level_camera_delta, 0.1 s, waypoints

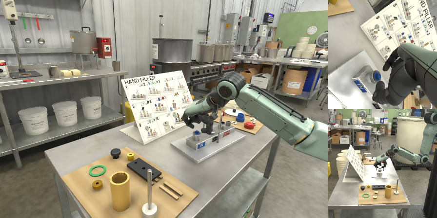R 151 351 686, 20 94 27, -76 -3 65, 19, tips 22 29 129, 23 81 130, 8 53 80, -13 50 71. Base. Camera 437, 1 36 93, 100 -3 0

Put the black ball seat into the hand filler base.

R500481500501500499499t501501500i500502500m500500507r500498507 B500500499
